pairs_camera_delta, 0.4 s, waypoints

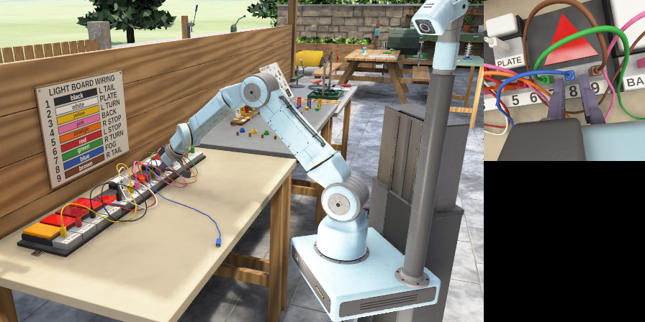R -301 31 1585, -61 63 48, 36 -32 87, 19. Base. Camera 1460, 0 -94 -33

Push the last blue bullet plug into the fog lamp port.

position x=+48 y=-64 z=-57 rotation rx=-5.9 ry=+12.9 rz=-7.2 grip=+3 | base forward=+0 left=+0 turn_left=+0.0
